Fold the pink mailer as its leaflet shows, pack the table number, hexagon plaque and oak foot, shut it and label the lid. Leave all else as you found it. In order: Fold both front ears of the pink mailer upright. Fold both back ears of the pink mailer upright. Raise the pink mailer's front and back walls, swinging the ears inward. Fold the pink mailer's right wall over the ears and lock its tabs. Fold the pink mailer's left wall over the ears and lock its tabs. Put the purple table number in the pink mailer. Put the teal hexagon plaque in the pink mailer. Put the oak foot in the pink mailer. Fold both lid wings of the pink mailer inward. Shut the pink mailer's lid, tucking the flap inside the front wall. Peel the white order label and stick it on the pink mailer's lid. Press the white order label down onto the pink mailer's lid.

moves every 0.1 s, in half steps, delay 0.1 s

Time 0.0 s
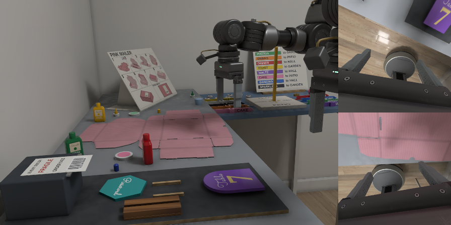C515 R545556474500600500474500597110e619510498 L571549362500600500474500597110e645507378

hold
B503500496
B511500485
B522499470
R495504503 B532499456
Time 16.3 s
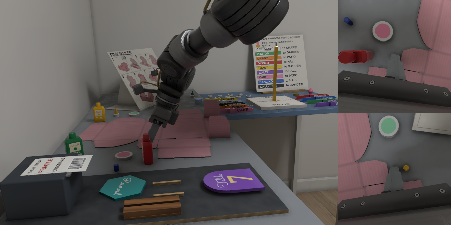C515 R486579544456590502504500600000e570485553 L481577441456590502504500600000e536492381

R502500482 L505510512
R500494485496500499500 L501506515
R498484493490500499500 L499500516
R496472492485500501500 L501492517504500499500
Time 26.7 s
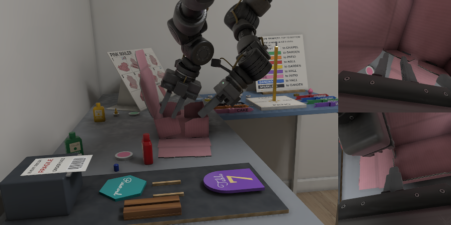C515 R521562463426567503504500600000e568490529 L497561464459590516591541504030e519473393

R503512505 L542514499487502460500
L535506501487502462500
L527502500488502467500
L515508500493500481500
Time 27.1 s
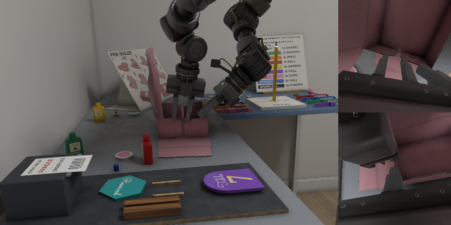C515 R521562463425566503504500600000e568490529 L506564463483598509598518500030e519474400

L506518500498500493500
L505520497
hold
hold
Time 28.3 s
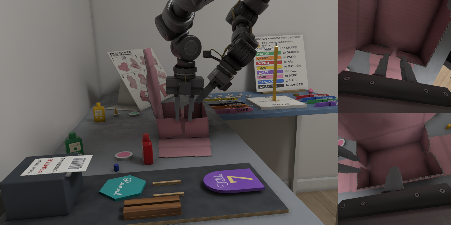C515 R522558495433574502503500600000e577485562 L509565464494600506600506499028e520473403

R494502618500500487500e554478574
R493502615498500487500e538466567
R487506613499500485500e527464555
R483512614500500485500e518464543
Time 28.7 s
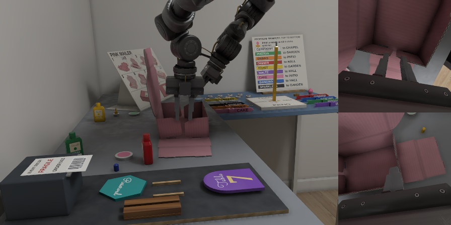C515 R520558521441580502503500600000e589481579 L509565464494600506600506499028e520473403

R475520612500500485500e505468529
R468530605499500485500e493474515
R462534605499500485500
R461538601500500485500
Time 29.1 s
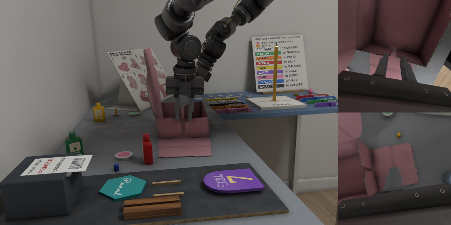C515 R515562545450586501503500600000e591474586 L509565464494600506600506499028e520473403

R469560578
R479576552501500496500
R492556525501500498500
R496518507
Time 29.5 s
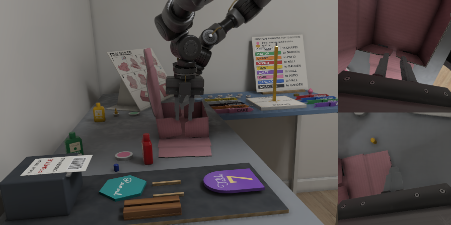C515 R509574562456590501503500600000e587476582 L509565464494600506600506499028e520473403

hold
R499502497
hold
R497508497
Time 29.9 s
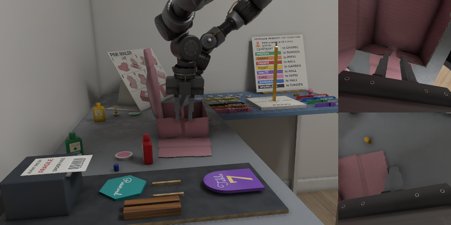C515 R508577563456590501503500600000e586477580 L509565464494600506600506499028e520473403

R495514494
R496516492
R497510491
R497506489
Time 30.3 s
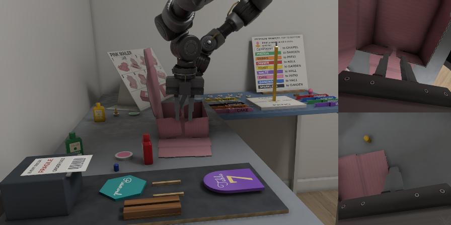C515 R508579562456590501503500600000e586479578 L509565464494600506600506499028e520473403

R498502487498502499500
R497498489485500501500
R496494492470500501500e506492513
R497492495462500500500
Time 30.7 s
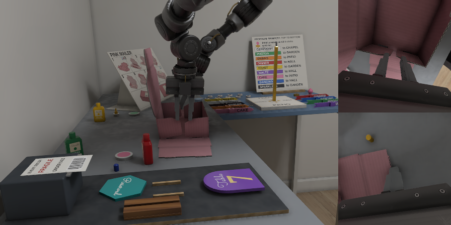C515 R508579560456590501504501600000e586479578 L509565464494600506600506499028e520473403

R499492496461500502500
R499492496461500502500
R499492496464500501500
R497492495464500501500
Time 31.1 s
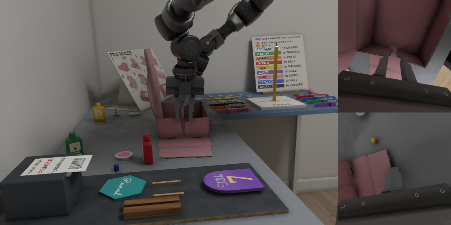C515 R508577560455585473504532595000e587479580 L509565464494600506600506499028e520473403

R498492493463500503500
R497486491463502505500
R498482487467502506500
R498484480479502506500
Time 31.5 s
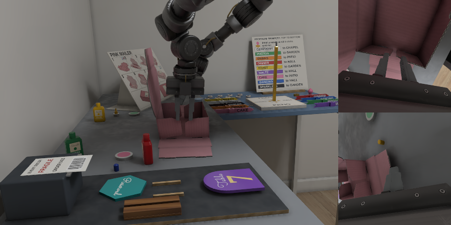C515 R508575559453575454503554584000e586480577 L509565464494600506600506499029e520473403

R498486472492502504500
R497474470498504506500
R496458473501508511520
R496450480505510512500
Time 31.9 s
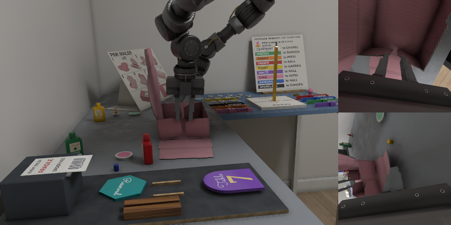C515 R507570555449567446503564577000e590481579 L509565464494600506600506499029e520473404

R497452478508510513540e554492536 L499514496498500499500
R496460472509508511531
R497468463508508509538
R494474454506504506500
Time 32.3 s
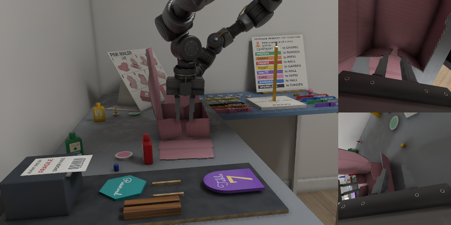C515 R507560550439564453503561579040e601480587 L509565464495600505600505499029e520473404

R494482448501502503525
R492490441496500501500
R492498434490500499504
R491506428487500500500
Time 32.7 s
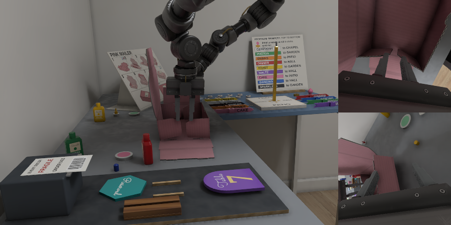C515 R506555540436562455503560580079e603482586 L509565464495600505600505499029e520473404

R493512422487500500494
R495518431e484524470
R495522444500500500488
R495524456513500500500
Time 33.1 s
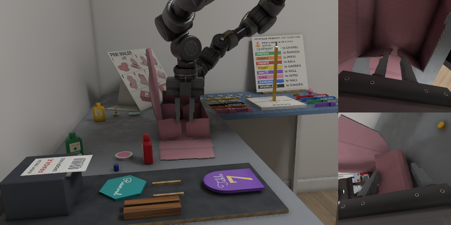C515 R506557526436558450502567574075e601488580 L509565464495600505600505499029e520473404

R497524470524500497495
R498522480535500496500
R499522485540500498492
R498524493543500497500
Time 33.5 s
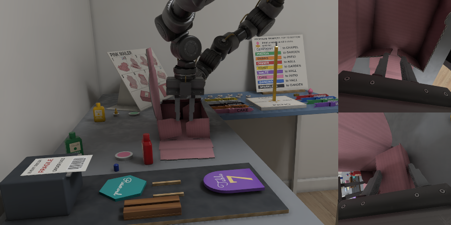C515 R505562517437566459503555584064e598490575 L509565464495600505600505499029e520473404

R497530497545500498489
R497534503545500498500e471506472
R499542510545500496490
R499542523544502493500
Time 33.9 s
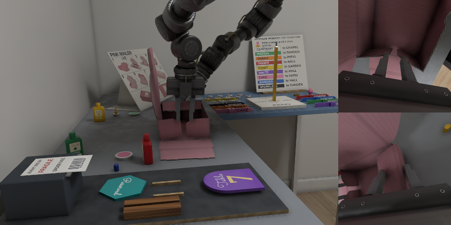C515 R505565515436575481503526596047e593491570 L509565464495600505600505499028e520473404

R498536518538500493495
R497532516524500485500
R498536512508500475500
R499528510500500481500
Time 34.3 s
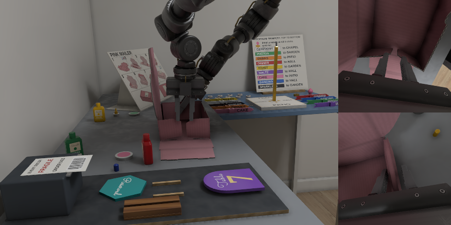C515 R505572518440580500503502600033e588493564 L509565464495600505600505499030e520473404

R499514508501500492467
R499504510
R498502520
R498500514 L499516497
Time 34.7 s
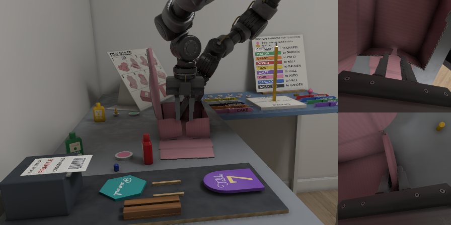C515 R505576519448586501503500600009e586493562 L509565464495600506600505499029e520473404

R497500516
hold
R497498510
hold
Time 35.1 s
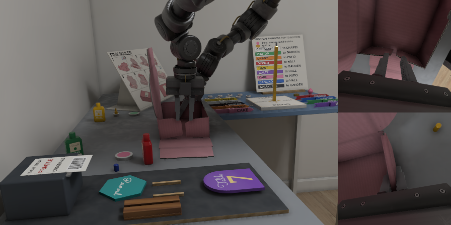C515 R506576520448586501502500600009e587493562 L509565464495600505600505499029e520473404

hold
hold
R497500510500504500508
hold
R496504507500502506500
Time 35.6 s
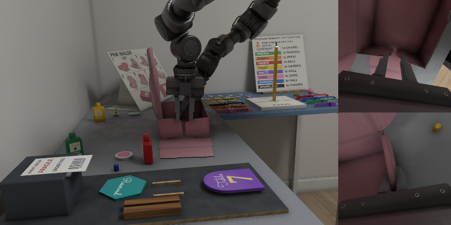C515 R506576520448586501502500600009e587493562 L509565464495600505600505499029e520473404

R496508507501502511500
R498510508501502515508 L499510497
R498512508501502515500 L499506497
R499516508501504515500 L499502497
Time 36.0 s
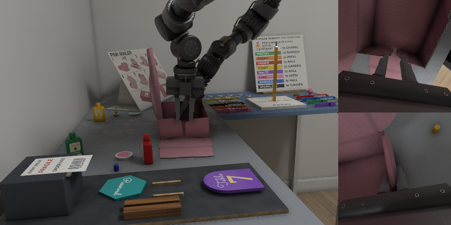C515 R505576521443582501502500600009e588493563 L509565464495600505600505499029e520473404

R499518508501502515500 L501498498
R501518509502502513500
hold
hold
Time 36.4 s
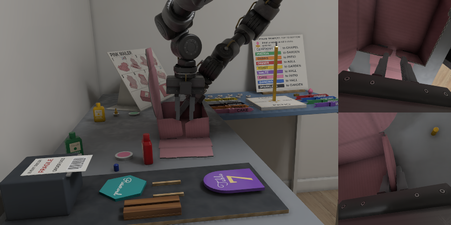C515 R505576521439579501503500600009e590494564 L509564463495600505600505499030e519473404

hold
hold
R504522508e504506495
R504526508
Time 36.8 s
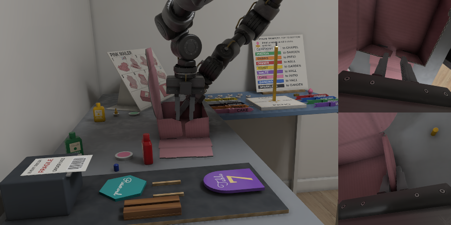C515 R505576521439579501503500600009e590494564 L509564463495600505600506499030e519473404

R505530506 L497502503
R505532506
hold
hold
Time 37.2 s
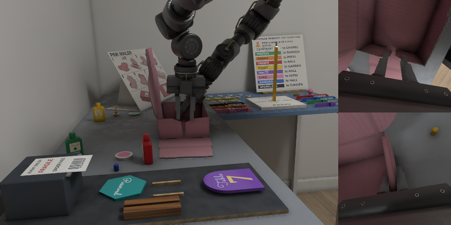C515 R505576521439579502503500600010e589493563 L510564463495600505600505499030e519473404

R504524508
R504518508
R504516508
hold
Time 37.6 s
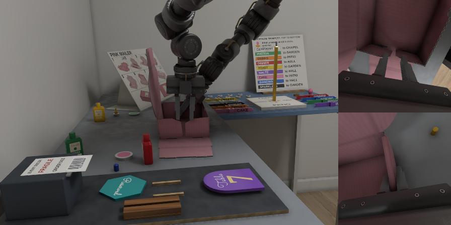C515 R505576521439579502503500600009e589494564 L509564463495600505600505499030e519473404

hold
hold
L498482493500498500470
L496464480502492501500
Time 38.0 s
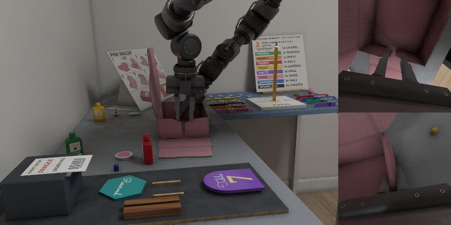C515 R505576521438579502504500600009e589494564 L509564463495600505600505499030e519473404

L492466466507474504500
L491482455510454507500
L489498450512446508500
L489510450514444509500e515518425
